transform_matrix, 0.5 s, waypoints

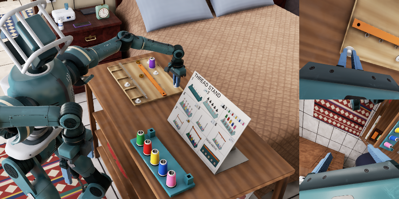R 415 -290 369, 0 0 -100, 0 100 0, 110. L 352 698 58, 0 1 -100, -84 54 0, 15. Base. Camera 953 -899 1220, -35 72 -60, 90 43 0
right matrix: -1.000 0.000 0.000 0.415 0.000 1.000 0.000 -0.290 0.000 0.000 -1.000 0.369; gripper: 0.110
left matrix: -0.541 -0.841 0.000 0.352 -0.841 0.541 0.005 0.698 -0.005 0.003 -1.000 0.058; gripper: 0.015
base: 0.000 0.000 0.000

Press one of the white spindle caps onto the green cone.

right matrix: -1.000 0.000 0.000 0.414 0.000 1.000 0.000 -0.290 0.000 0.000 -1.000 0.369
left matrix: -0.526 -0.851 0.001 0.320 -0.851 0.526 0.003 0.524 -0.003 0.001 -1.000 0.105; gripper: 0.000
